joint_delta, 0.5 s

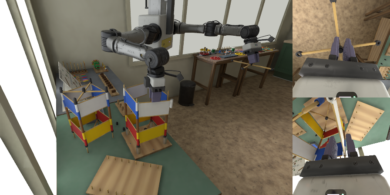R joints 64 97 -69 82 93 -87 -55, 333 -721 333, -2 -1 -100, 66 -75 -1, 26. L joints 92 -12 -86 35 84 -66 10, 705 -143 391, 37 -29 -88, -62 -79 1, 14. Torso joints 402. Camera 598 -1286 676, -42 77 -48, 88 48 -1

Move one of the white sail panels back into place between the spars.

R494499493503494514505500 L500500500500500500500486
